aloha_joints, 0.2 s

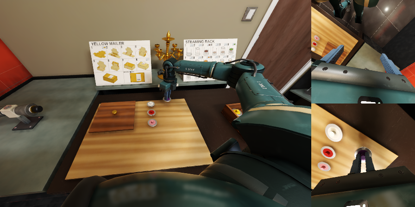R joints 87 56 -94 82 -91 83 6, 518 -367 71, 1 0 -100, 33 -95 0, 14. L joints 4 136 39 113 150 -100 45, 263 235 419, 0 0 -100, 0 100 0, 110. Torso joints 331. Base. Head -30 42. Camera 102 -42 485, 64 -37 -67, -50 -87 0
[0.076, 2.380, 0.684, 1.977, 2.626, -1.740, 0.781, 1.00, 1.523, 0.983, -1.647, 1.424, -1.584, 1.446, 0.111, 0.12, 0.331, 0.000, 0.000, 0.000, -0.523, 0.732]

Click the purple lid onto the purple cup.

[0.076, 2.380, 0.685, 1.977, 2.627, -1.740, 0.782, 1.00, 1.586, 1.099, -1.618, 1.533, -1.565, 1.532, 0.094, 0.00, 0.331, 0.000, 0.000, 0.000, -0.520, 0.732]
